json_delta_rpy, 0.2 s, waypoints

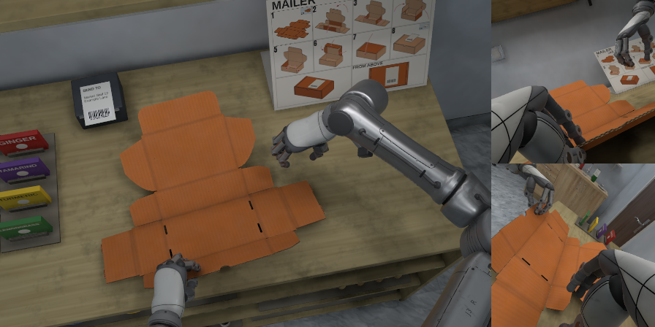R 645 -288 165, 2 0 -100, 9 100 0, 45, tips 14 20 134, 25 82 135, 6 82 135, -11 83 131. L 465 -10 98, 43 -36 -82, -89 -1 -46, 0, tips 16 -34 133, 24 -48 132, 3 -51 133, -11 -50 131. Base. Camera 162 -68 1298, 40 -8 -91, -20 -98 0

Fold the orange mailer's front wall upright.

{"right": {"position": {"x": -48.2, "y": 81.9, "z": -8.9}, "rotation": {"roll": 0.5, "pitch": 0.7, "yaw": 0.9}, "thumb": {"thumb_x": 0.2, "thumb_y": 0.3, "thumb_z": 0.1}, "index": {"index_x": -0.1, "index_y": -1.7, "index_z": -0.6}, "middle": {"middle_x": 0.0, "middle_y": 0.1, "middle_z": 0.0}, "ring": {"ring_x": 0.0, "ring_y": -0.1, "ring_z": 0.0}}, "left": {"position": {"x": -5.2, "y": -0.1, "z": -57.8}, "rotation": {"roll": -0.4, "pitch": 0.4, "yaw": -0.1}, "thumb": {"thumb_x": -7.0, "thumb_y": -27.8, "thumb_z": -11.1}, "index": {"index_x": -3.4, "index_y": 10.6, "index_z": -6.4}, "middle": {"middle_x": 2.5, "middle_y": 9.5, "middle_z": -5.2}, "ring": {"ring_x": 0.6, "ring_y": 2.1, "ring_z": -2.0}}, "base": {"forward": 0.2, "left": -0.9, "turn_left": 0.0}}
